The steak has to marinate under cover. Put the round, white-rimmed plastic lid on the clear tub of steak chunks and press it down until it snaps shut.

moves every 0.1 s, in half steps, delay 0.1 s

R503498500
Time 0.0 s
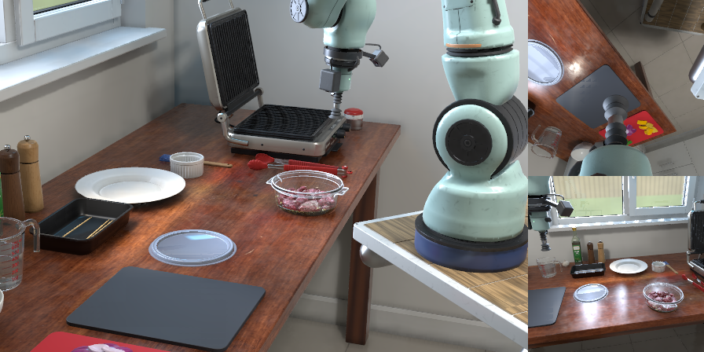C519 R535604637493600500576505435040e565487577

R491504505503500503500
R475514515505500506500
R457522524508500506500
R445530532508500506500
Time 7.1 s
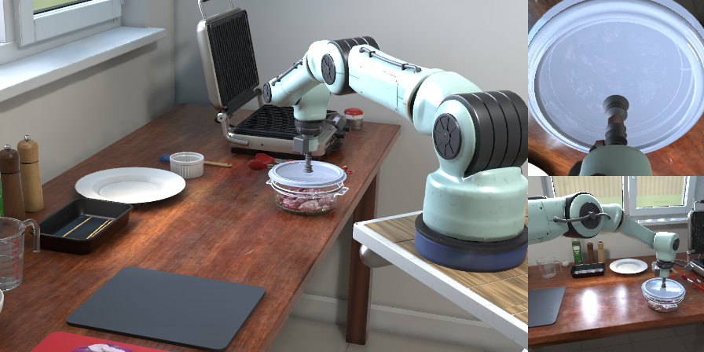C519 R530666746500600500576500435000e544584659

hold
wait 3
R499500499
hold
hold
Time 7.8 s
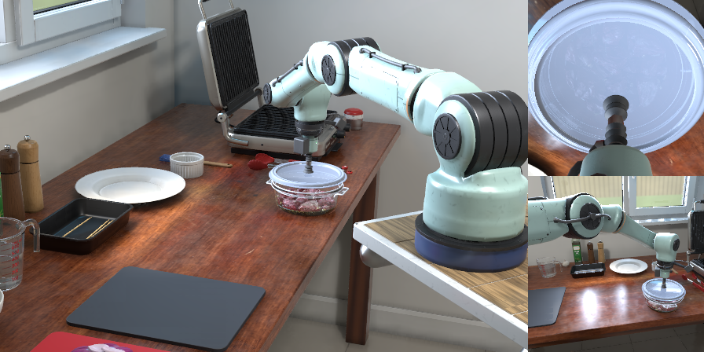C519 R530666746500600500576500435000e544584659

hold
hold
R503502500
R504506502
R503508500
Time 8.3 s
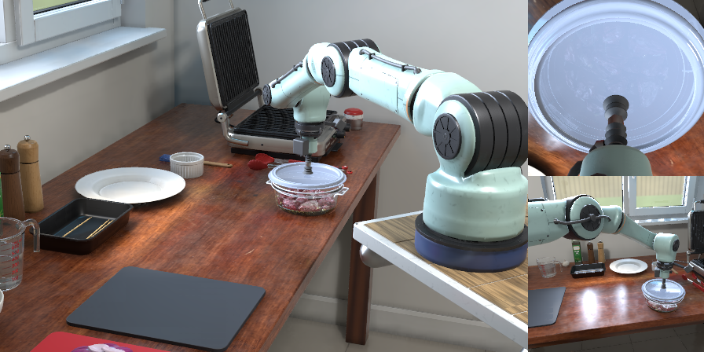C519 R530667746500600500576500435000e544585659

R500508500
R500508500
R501508499
R501510499
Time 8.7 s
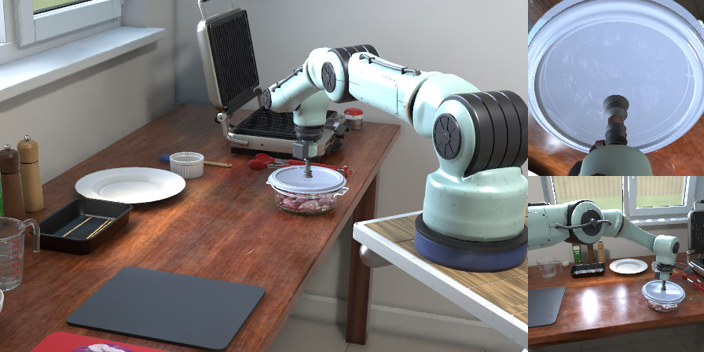C519 R530669746500600500576500435000e544588659

R501510499
R501508499
R501508499
R501512499
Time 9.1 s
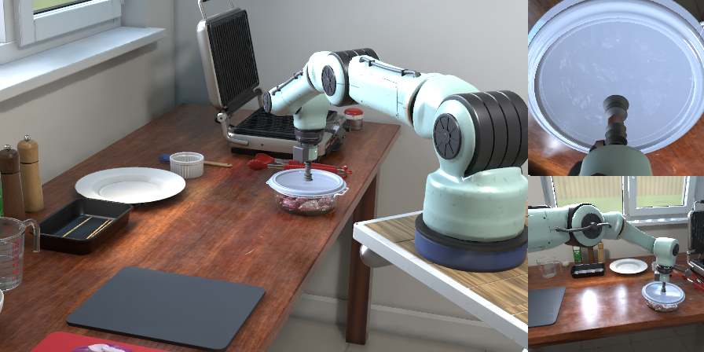C519 R530671746500600501576500435000e545589659

R501518499
R501522499
R501526499
R503528497
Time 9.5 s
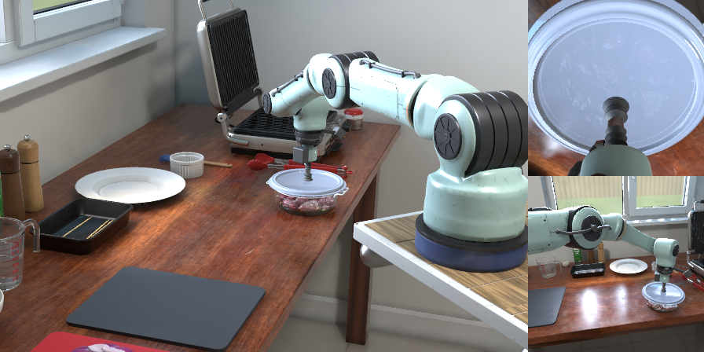C519 R530672746500600501576501435000e545591659

R503528497
R503530497
R503532497
R502536496497500500500
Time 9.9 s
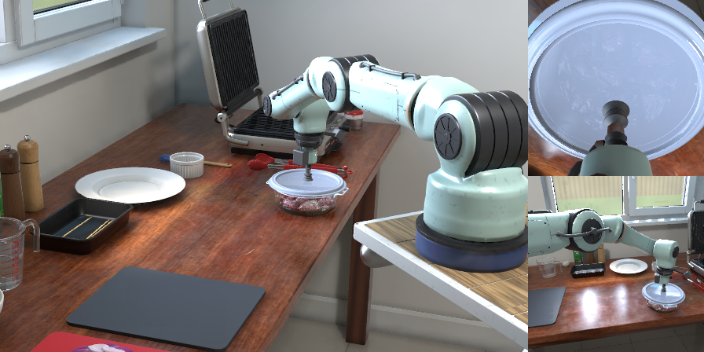C519 R530673746500600501576501435000e545593659

R500500500500500500500
R501500499499500499500
hold
hold
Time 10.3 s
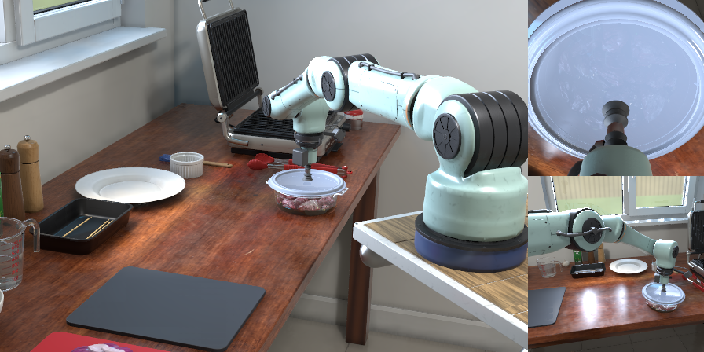C519 R530673747501600501576500435000e545592659

hold
hold
hold
R502498496499500501530
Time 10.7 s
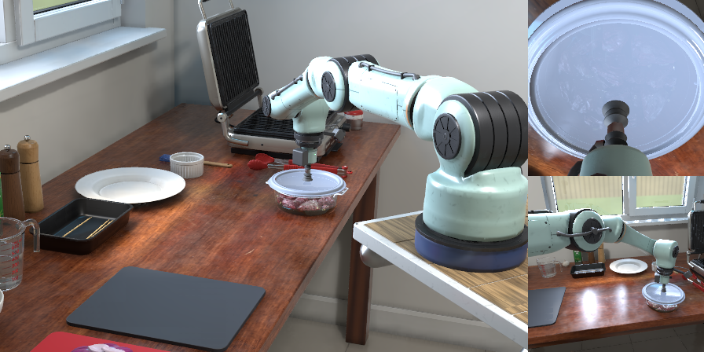C519 R530673747501600501576500435000e545592659

R502494496
R503490497
R503484500
R501472499
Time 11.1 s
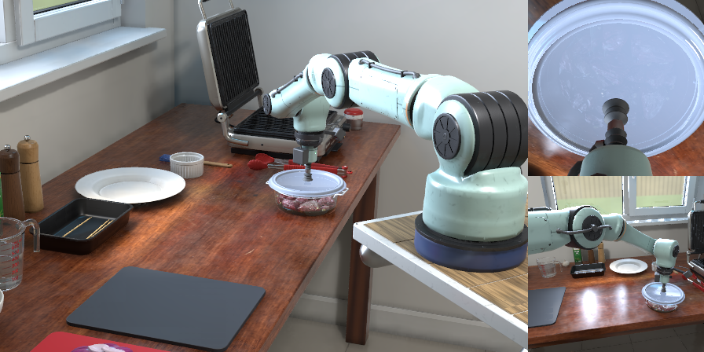C519 R530672746500600500576500435040e545591659

R503458497
R503448497510500502500
R503446494520500506500
R506434486524500508500
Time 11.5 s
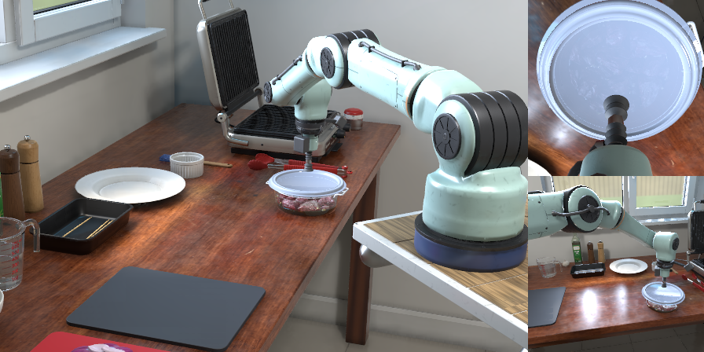C519 R530663746499600505576505435040e544580658

R509426480524500508500
R509424472524500508500
R512428466524500508500
R512436464522500506500
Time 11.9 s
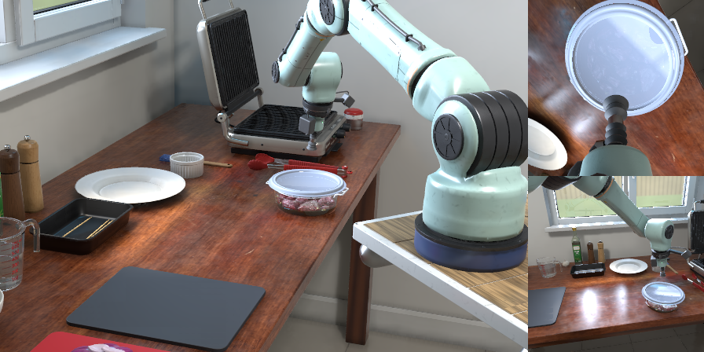C519 R532648741493597524575521437040e542554651

R512446466522500506500
R508460473524500508500
R508472482522500506500
R506484489514500503500
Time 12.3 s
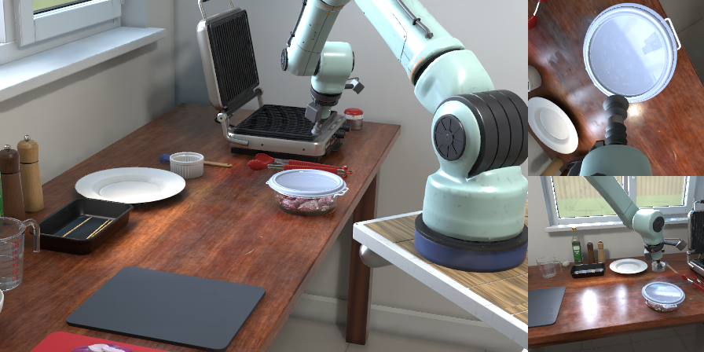C519 R534638735488590541573536442040e542536642

hold
hold
hold
hold
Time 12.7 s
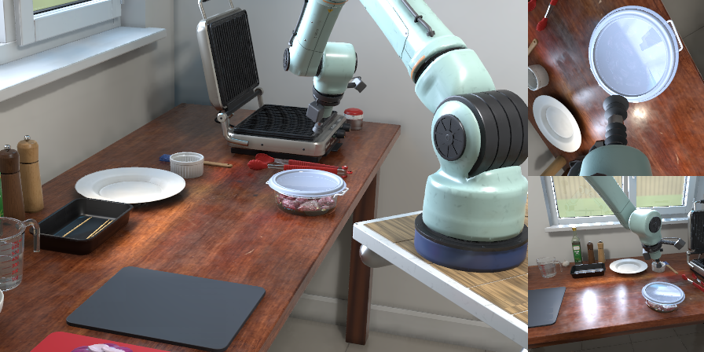C519 R534637734487589544573539444040e543533640

hold
hold
R503498500
hold
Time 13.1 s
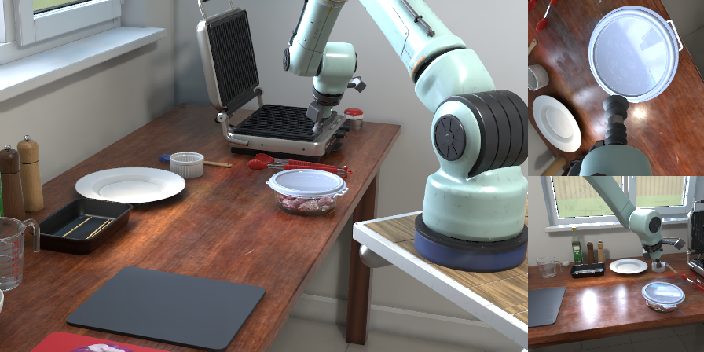C519 R534637734487589544573539444040e543533640

hold
hold
hold
hold
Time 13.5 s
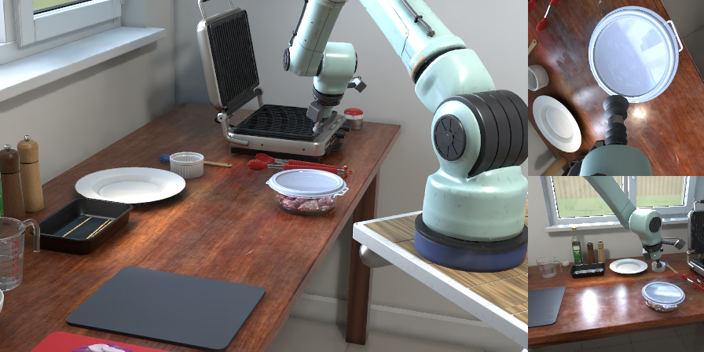C519 R534637734487589544573539444040e543533640

hold
hold
hold
hold
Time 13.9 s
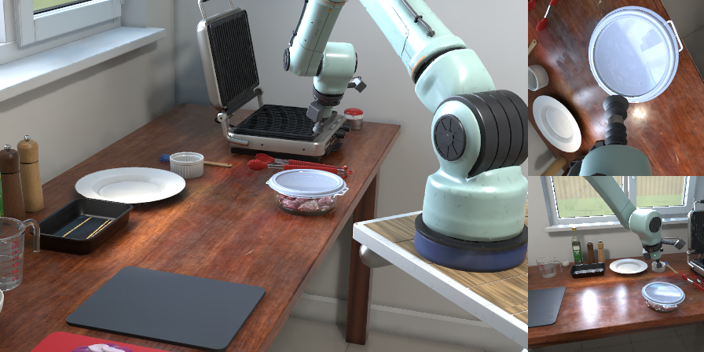C519 R534637734487589544573539444040e543533640

hold
hold
hold
hold
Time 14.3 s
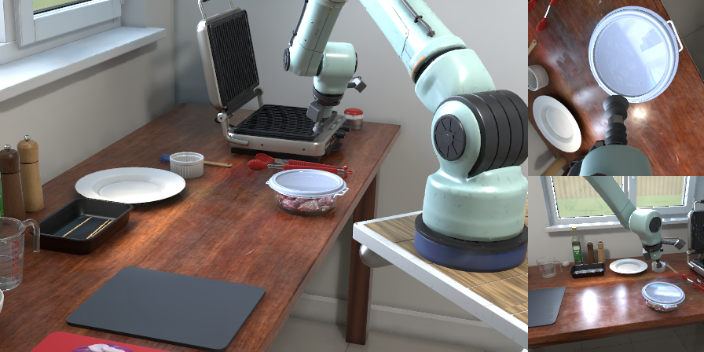C519 R534637734487589544573539444040e543533640

hold
hold
hold
hold
